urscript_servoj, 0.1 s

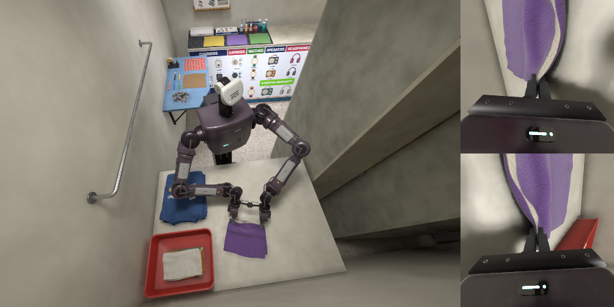R joints 41 35 -93 101 38 -89 -11, 496 -153 32, 61 -39 -69, 58 -37 72, 5. L joints 81 24 -125 86 -7 -26 17, 595 2 33, 60 -39 -70, -58 38 -72, 5. Torso joints 770. Base. Camera 671 -229 1212, -48 19 -85, 40 92 -2
servoj([0.7242, 0.6113, -1.6214, 1.7689, 0.6618, -1.5531, -0.1956]) # right
rq_move(243) # right
servoj([1.4094, 0.4109, -2.1797, 1.5046, -0.1276, -0.4530, 0.2997]) # left
rq_move(244) # left
set_torso([0.770])
set_base([0.000, 0.000, 0.0000])

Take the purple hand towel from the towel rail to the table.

servoj([0.7356, 0.5967, -1.6672, 1.7633, 0.6745, -1.5624, -0.1651]) # right
rq_move(255) # right
servoj([1.3837, 0.4365, -2.1730, 1.5241, -0.1074, -0.4685, 0.2643]) # left
rq_move(255) # left
